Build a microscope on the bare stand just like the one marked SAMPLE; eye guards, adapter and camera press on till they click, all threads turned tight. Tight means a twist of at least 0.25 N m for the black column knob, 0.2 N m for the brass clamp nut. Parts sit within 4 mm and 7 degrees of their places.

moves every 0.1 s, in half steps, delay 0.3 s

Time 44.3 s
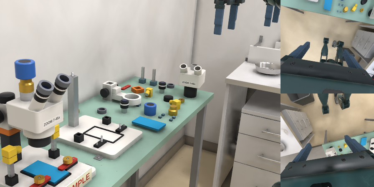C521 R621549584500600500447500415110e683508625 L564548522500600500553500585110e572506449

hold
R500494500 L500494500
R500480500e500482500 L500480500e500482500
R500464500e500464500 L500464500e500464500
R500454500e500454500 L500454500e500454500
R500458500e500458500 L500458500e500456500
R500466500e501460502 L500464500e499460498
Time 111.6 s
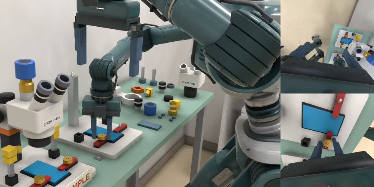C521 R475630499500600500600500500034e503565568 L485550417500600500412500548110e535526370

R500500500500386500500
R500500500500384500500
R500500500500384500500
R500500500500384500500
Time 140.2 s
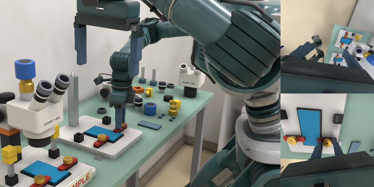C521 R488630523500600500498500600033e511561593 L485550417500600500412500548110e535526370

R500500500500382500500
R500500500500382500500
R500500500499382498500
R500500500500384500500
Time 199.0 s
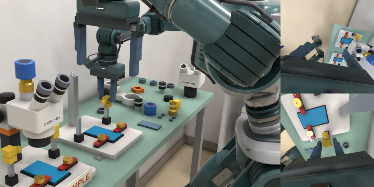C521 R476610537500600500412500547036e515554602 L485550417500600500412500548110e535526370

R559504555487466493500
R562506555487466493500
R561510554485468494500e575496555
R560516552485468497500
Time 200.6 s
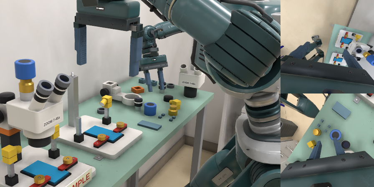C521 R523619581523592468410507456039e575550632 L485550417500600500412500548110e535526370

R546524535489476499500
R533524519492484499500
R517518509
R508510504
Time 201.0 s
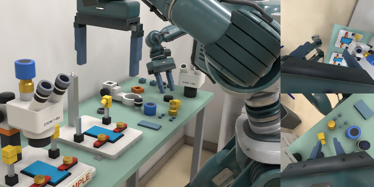C521 R535624591531588463422502438039e584547632 L485550417500600500412500548110e535526370

R503504500500498500500
hold
hold
hold
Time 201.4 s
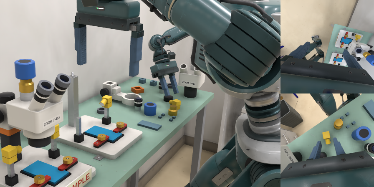C521 R537627592533587463424500435039e585546632 L485550417500600500412500548110e535526370

hold
R505512493
R511526488
R514534486500502500500
R512534486
R512534486
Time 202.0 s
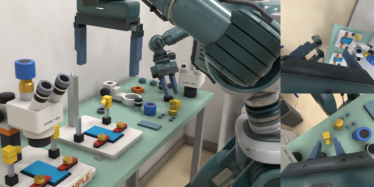C521 R538628591533587463425500434039e584547632 L485550417500600500412500548110e535526370

R510530487
R507518492
R503506498
hold
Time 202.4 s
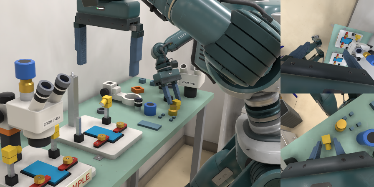C521 R541636588533587462424500435039e583548632 L485550417500600500412500548110e535526370

R500498500500500500461
hold
hold
hold
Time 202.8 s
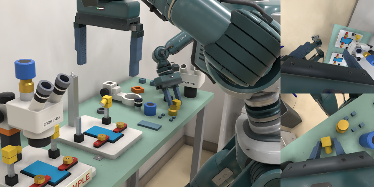C521 R542637588533587462424500435039e583549632 L485550417500600500412500548110e535526370

hold
hold
hold
hold
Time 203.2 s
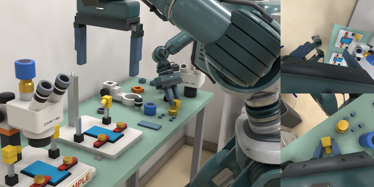C521 R542637588533587462424500435025e583549632 L485550417500600500412500548110e535526370

R496474498
R488448492500504500500
R464440470503514500500
R437444450504524502500
R421448440504530502500
R419448437504532502500
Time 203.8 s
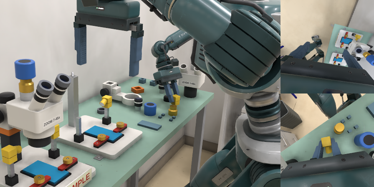C521 R538628585530587462421501439025e584547632 L485550417500600500412499548110e535526370

R420448438504532502500
R420448441504532502500e436508497
R420448441502530503500e430506492
R419448440502532503500e423502487
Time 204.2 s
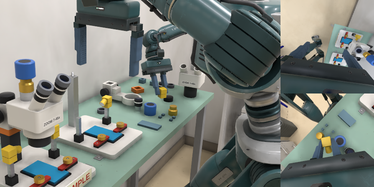C521 R521617572520589459409501458025e573551632 L485550417500600500412500548110e535526370

R420452436502532503500
R419458434501532502500
R420468428501532502500
R420478423500532503500
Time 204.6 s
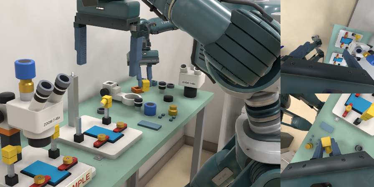C521 R504606559509590458402500479025e557552629 L485550417500600500412500548110e535526370

R424490417497532502500
R427500415496534501500
R431506414496532501500
R430510412494532502500e427508443
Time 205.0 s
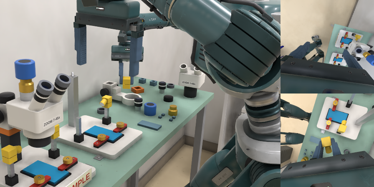C521 R487601542499590457400499502025e539554622 L485550417500600500412500548110e535526370

R430512412494532502500e429506436
R430512412494532502500e434508433
R432512411494532502500e437508427
R434512417497530502500
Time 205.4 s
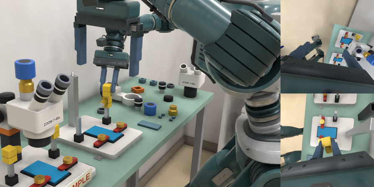C521 R473603523488589455403500525025e523555609 L485550417500600500412500548110e535526370

R448516434497524502500
R464518457497516502500
R480516478498510501500
R491508492
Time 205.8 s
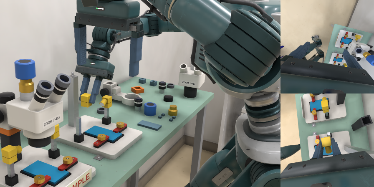C521 R460605505478587456411500545025e511557594 L485550417500600500412500548110e535526370

R498504497
hold
hold
hold
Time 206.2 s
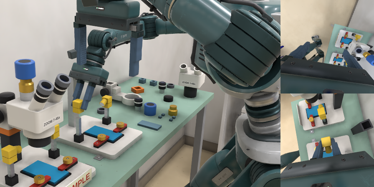C521 R457608502475587456413500549025e509558591 L485550417500600500412500548110e535526370

hold
R500514500
R500528500
R500530500498500501500
R500522500
R500514500
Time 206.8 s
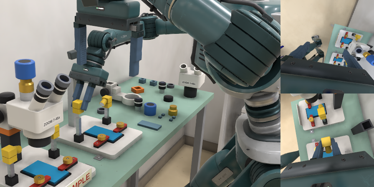C521 R457610502476587456413500549025e509560591 L485550417500600500412500548110e535526370

hold
R500500500
hold
hold
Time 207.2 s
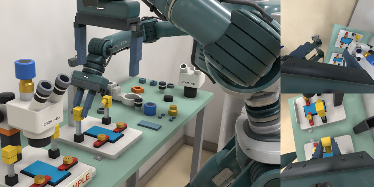C521 R457614502475586456413500549025e510562591 L485550417500600500412500548110e535526370

R500504500
R500512500
R500516500
R500514500
R500508500
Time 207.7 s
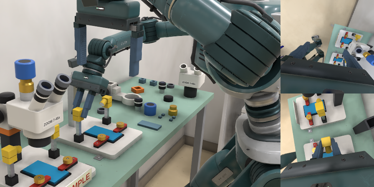C521 R457615502475586456413499549025e510562591 L485550417500600500412500548110e535526370

hold
hold
R500504500502500499511
hold
R500502500
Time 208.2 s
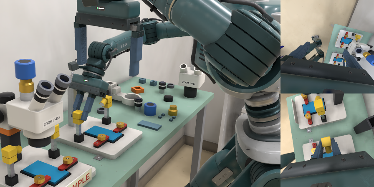C521 R457616502475586456413499548025e510563590 L485550417500600500412500548110e535526370

hold
hold
hold
R500474500
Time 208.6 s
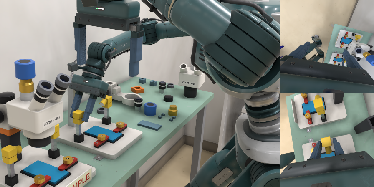C521 R457617502475587456413499548036e510563590 L485550417500600500412500548110e535526370

R500450500500502500500
R494440499500508500500
R489448499502514499503
R479470496504524499500
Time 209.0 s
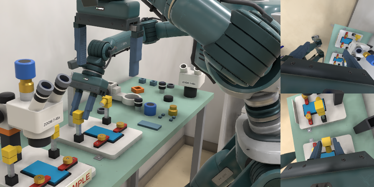C521 R457612502475586456413499549036e510561591 L485550417500600500412500548110e535526370

R473490496504534499500
R469500497504538499500
R470500498504538499504
R470502498504538499500
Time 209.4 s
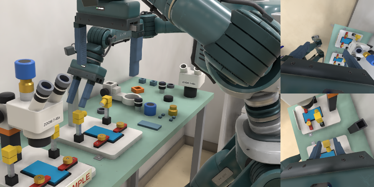C521 R453605501469587463422499563039e507556588 L485550417500600500412500548110e535526370

R470502498504538499500
R470502501504540502500
R471504502502540503503
R472506507501538507500
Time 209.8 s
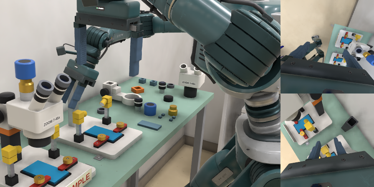C521 R447605501461589476443497582043e504555581 L485550417500600500412500548110e535526370

R475510510499536508500
R476512514497538510500
R476510514497538510503
R474510516499536511500
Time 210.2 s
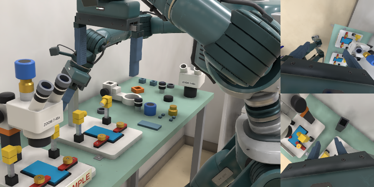C521 R441606502452587489468495595046e502555575 L485550417500600500412500548110e535526370

R475512517497536512500
R477514519497538512500
R477512519497536512500
R477510516497536512500
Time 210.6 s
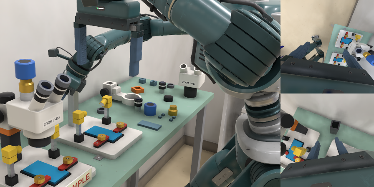C521 R435609505444583501496495600049e502557571 L485550417500600500412500548110e535526370

R477512516497536510503
R478516515498528507500
R479520512499518506500
R485514507
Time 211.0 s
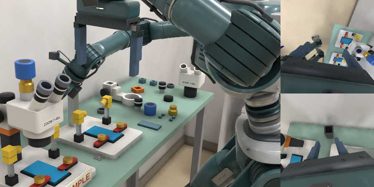C521 R430611509439578515523498597052e501560566 L485550417500600500412500548110e535526370

R492508503500504503500
hold
hold
hold
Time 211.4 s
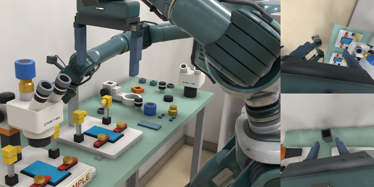C521 R427614511439576520531500595052e501562563 L485550417500600500412500548110e535526370

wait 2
R490512503
R482524507500502500500
R476532509
R475530507
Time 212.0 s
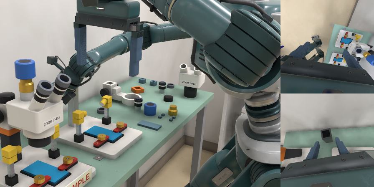C521 R427614511438576520531500595052e501562562 L485550417500600500412500548110e535526370

R476530509
R479528506
R487516506
R496506501500500500500
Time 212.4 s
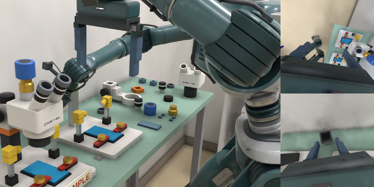C521 R422621513439576521532500595052e502565559 L485550417500600500412500548110e535526370

hold
R500500500500500500460
R500500500500500500460
R500500500500500500460
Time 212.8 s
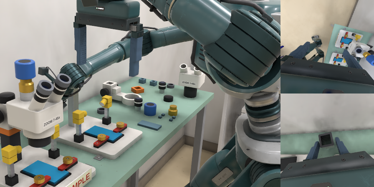C521 R419624513439576521532500595052e502566557 L485550417500600500412500548110e535526370

R500500500500500500462
hold
hold
R501476502
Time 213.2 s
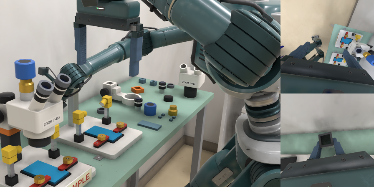C521 R419624513439576521532500595038e502566557 L485550417500600500412500548110e535526370

R504448502
R509422505500504500500
R520410509500506500500
R524402514500506500500e495446535
R527400514500506500500
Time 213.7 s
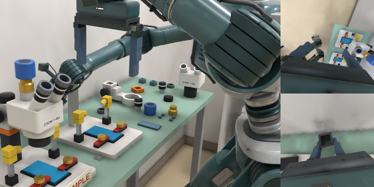C521 R420617514439576521532500595038e501562560 L485550417500600500412500548110e535526370

R527402514500508500500
R527404514500508500500
R527404514500508497500
R527400514500508500500
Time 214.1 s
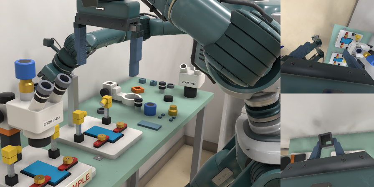C521 R425596517440576524537500593038e500551567 L485550417500600500412500548110e535526370

R531404516500506500500
R537414521500506500500
R558438531500508500500
R573466537500508500500e517474550
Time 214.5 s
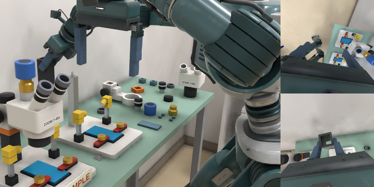C521 R431576520441576527542500591038e501541571 L485550417500600500412500548110e535526370

R563492534500506500500e519474549
R543508525502504499500e515472532
R523512513e511480520
R512508506500502500500e505486506
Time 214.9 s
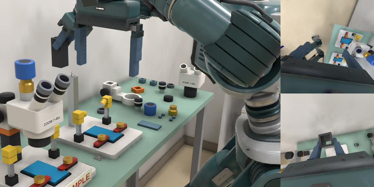C521 R443564526443576529546501589038e504535580 L485550417500600500412500548110e535526370

Re504490505
hold
hold
hold
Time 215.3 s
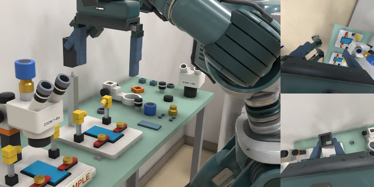C521 R448566529443576531548500588038e505531583 L485550417500600500412500548110e535526370

hold
R500516500
R500532500
R500536500
R502530499
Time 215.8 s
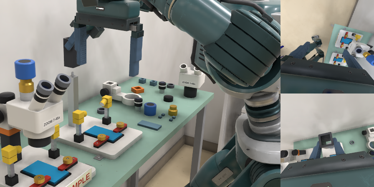C521 R448567529443577531548500588038e505532583 L485550417500600500412500548110e535526370

R502526499
R500524500
R500516500
hold
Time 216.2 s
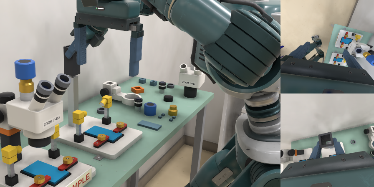C521 R448574529443576531548500588038e505535583 L485550417500600500412500548110e535526370

hold
R500498500
hold
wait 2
R500496500
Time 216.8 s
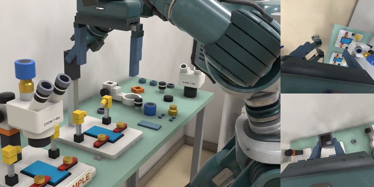C521 R448576529443576531548500588038e505536583 L485550417500600500412500548110e535526370

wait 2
R500500500
hold
R500512500
R500534500
R500554500
